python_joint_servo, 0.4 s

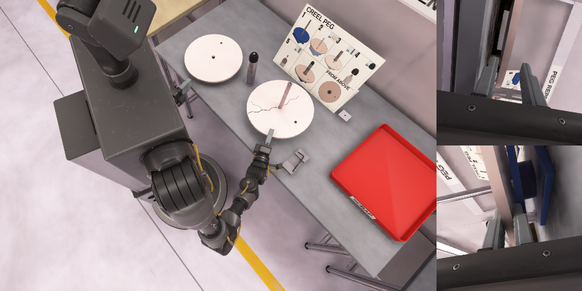R joints 0 24 -38 87 -4 19 107, 484 -89 68, 71 70 0, 0 0 -100, 13. L joints -33 11 -35 90 73 23 118, 250 334 38, 88 47 0, 0 0 100, 30. Torso joints 919. Base. Camera 124 -399 1086, 11 33 -94, 91 -41 -3
right.servo_j([0.007, 0.411, -0.670, 1.512, -0.068, 0.339, 1.867])
right.gripper.move(0.013)
left.servo_j([-0.584, 0.193, -0.618, 1.565, 1.269, 0.399, 2.058])
left.gripper.move(0.030)
torso.move(0.919)
base.move(0.000, 0.000, 0.000)

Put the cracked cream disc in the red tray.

right.servo_j([0.001, 0.410, -0.661, 1.524, -0.064, 0.356, 1.875])
right.gripper.move(0.000)
left.servo_j([-0.585, 0.192, -0.619, 1.564, 1.269, 0.400, 2.058])
